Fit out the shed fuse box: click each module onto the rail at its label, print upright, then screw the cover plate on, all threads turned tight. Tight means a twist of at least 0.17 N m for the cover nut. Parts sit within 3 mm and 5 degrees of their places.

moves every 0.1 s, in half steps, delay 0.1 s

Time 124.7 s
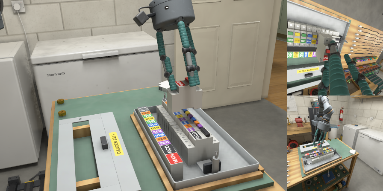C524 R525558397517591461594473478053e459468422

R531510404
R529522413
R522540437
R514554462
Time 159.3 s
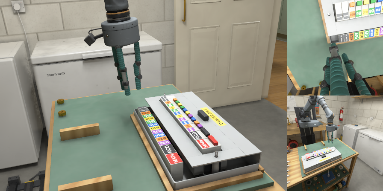C524 R482575445507600502575496434038e447459412

R409500551499496504500
R410500549499498504500
R408500549499498504500
R408500549499498504500
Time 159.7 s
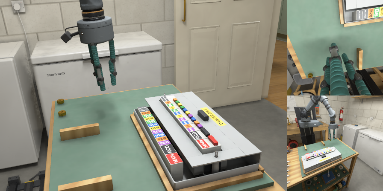C524 R462575456505600502576497436038e436457420

R407500551499496504500
R407500551499496504500
R409500551499498504500
R410506549499498504500
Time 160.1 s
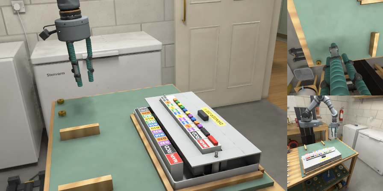C524 R441575467503600501578499437038e425457429

R412514547499496504500
R420528544
R434544536500498502500e467538544
R458556524
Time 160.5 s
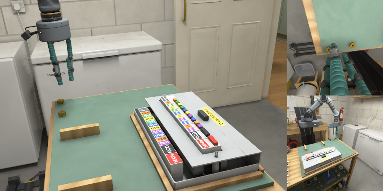C524 R423579477501600500579499439038e416462439

R482556511
R495538503502500502500
hold
hold
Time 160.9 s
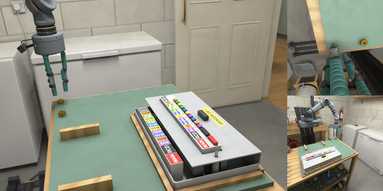C524 R419589479500600500579500439038e415468443

hold
R502518500
R504534501500498500500
R504538501
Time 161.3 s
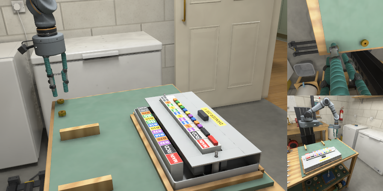C524 R419592479500600500579500439038e416470445

R502532500
R500518500
R500506500
hold
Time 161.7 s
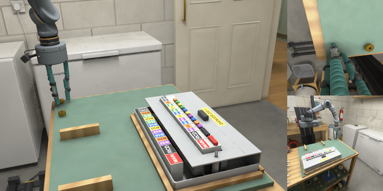C524 R420597479500600500580500440038e416473446

hold
R500500500500500500472
hold
hold
hold
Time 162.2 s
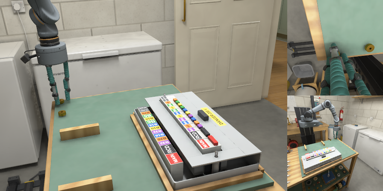C524 R420597479500600500580500440030e416474446

hold
hold
hold
hold
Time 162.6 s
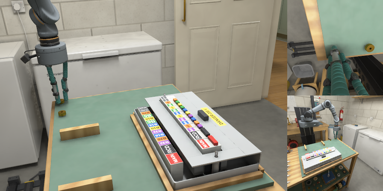C524 R420597479500600500580500440022e416474446

hold
hold
R500474498
R507446497
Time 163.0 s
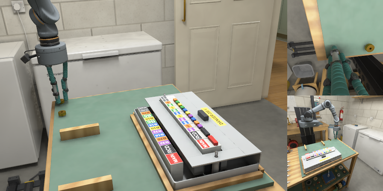C524 R420595479500600500580500440022e416472445

R524428491
R543424484498498500500
R564434477
R581452474500498500500
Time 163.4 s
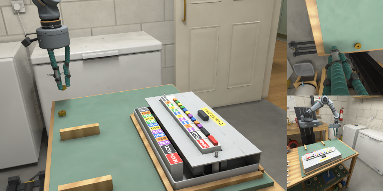C524 R428580476500600500580500441022e420462436

R591470472500496500500
R596482470498496500500
R596492470498496500500
R596498470500496500500
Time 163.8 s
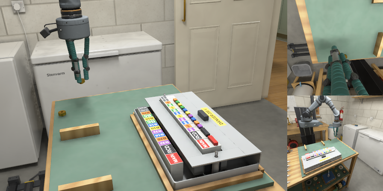C524 R449575470499600500582500443022e432461429

R596500470500496498500
R598500468500496498500
R598500468
R596500470500498498500
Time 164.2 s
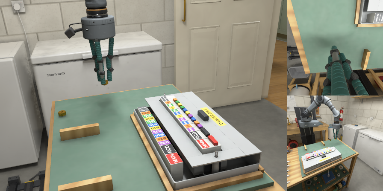C524 R470575463499600500584500445022e444464424

R596500470500496498500
R596500470500496498500
R596500470500496498500
R596500470500496498500
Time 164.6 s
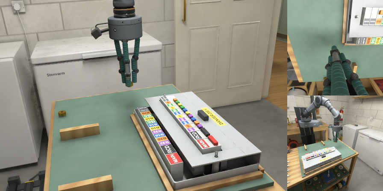C524 R491575456500600500585500448022e455470420

R598500468
R593500472500496498500
R572508479
R551514486500498498500
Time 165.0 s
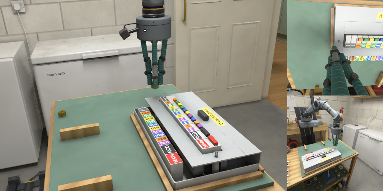C524 R510576449499600500587501450022e465481417

R525510494
R508504499
hold
hold
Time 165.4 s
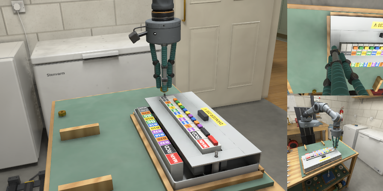C524 R513577449500600500587500450022e467484417

hold
R500504500
R502508500
R502510500
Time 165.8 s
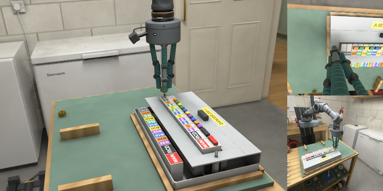C524 R513578449500600500587500450022e467485417

R502512500
R500512500
R500512500
R500510500
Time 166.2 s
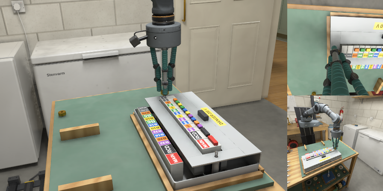C524 R513581449500600500587500450022e467486417

R500510500
R500508500
hold
hold
